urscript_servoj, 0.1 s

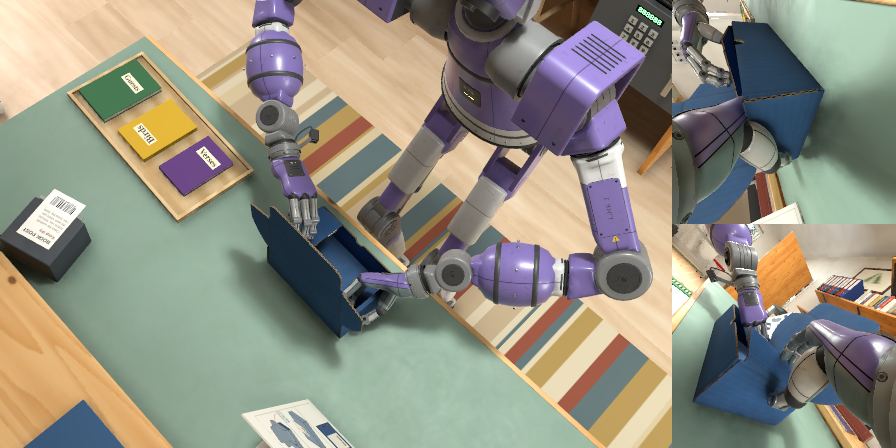R joints 38 59 -56 113 -18 9 43, 402 -81 812, 46 45 -77, 23 77 59, 52, tips 15 14 125, 22 80 125, 4 81 125, -12 81 121. L joints 35 50 -56 114 -12 -22 -16, 445 117 762, 82 9 -56, -8 100 4, 5, tips 12 -39 123, 21 -58 123, 4 -59 124, -13 -60 122. Torso joints 430. Base. Camera 961 435 2167, -40 -30 -87, -70 71 7
servoj([0.6586, 1.0279, -0.9687, 1.9769, -0.3141, 0.1494, 0.7573]) # right
rq_move(117) # right
set_thumb([0.015, 0.014, 0.125]) # right
set_index([0.022, 0.080, 0.125]) # right
set_middle([0.004, 0.081, 0.125]) # right
set_ring([-0.012, 0.081, 0.121]) # right
servoj([0.6074, 0.8812, -0.9723, 1.9864, -0.2067, -0.3824, -0.2826]) # left
rq_move(242) # left
set_thumb([0.012, -0.039, 0.123]) # left
set_index([0.021, -0.058, 0.123]) # left
set_middle([0.004, -0.059, 0.124]) # left
set_ring([-0.013, -0.060, 0.122]) # left
set_torso([0.430])
set_base([0.000, 0.000, 0.0000])

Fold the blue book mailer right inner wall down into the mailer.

servoj([0.6794, 1.0300, -0.9912, 1.9827, -0.3248, 0.1223, 0.7574]) # right
rq_move(121) # right
set_thumb([0.015, 0.015, 0.125]) # right
set_index([0.022, 0.078, 0.125]) # right
set_middle([0.004, 0.080, 0.125]) # right
set_ring([-0.012, 0.079, 0.121]) # right
servoj([0.5482, 0.8411, -0.9167, 1.9477, -0.2968, -0.3357, -0.2728]) # left
rq_move(255) # left
set_thumb([0.017, -0.059, 0.114]) # left
set_index([0.020, -0.054, 0.122]) # left
set_middle([0.004, -0.054, 0.122]) # left
set_ring([-0.013, -0.056, 0.121]) # left
